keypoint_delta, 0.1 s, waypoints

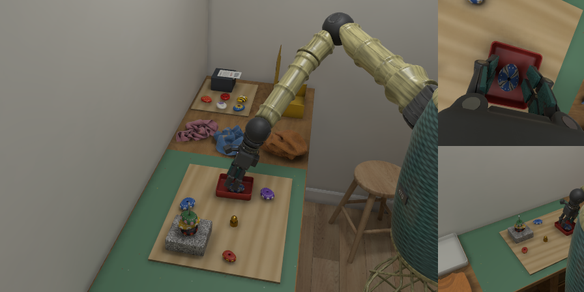R 86 1049 1371, -32 95 5, 18 1 98, 57. Camera 1112, 2 55 83, 100 -3 0

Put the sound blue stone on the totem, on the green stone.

R500489500500501501501501501
